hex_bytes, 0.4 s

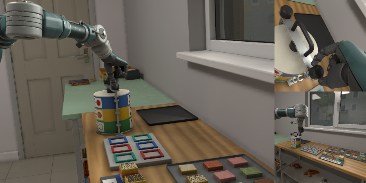R -103 221 1363, 0 100 0, 63 0 77, 4, tips -1 34 124, 31 60 125, 6 45 70, -10 41 62, -21 40 56. Base. Camera 1272, -1 18 98, 100 7 0

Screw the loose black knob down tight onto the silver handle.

800800800800800800FFF85A7F57FB7D57FB7FA800800800800800800800800800800800800
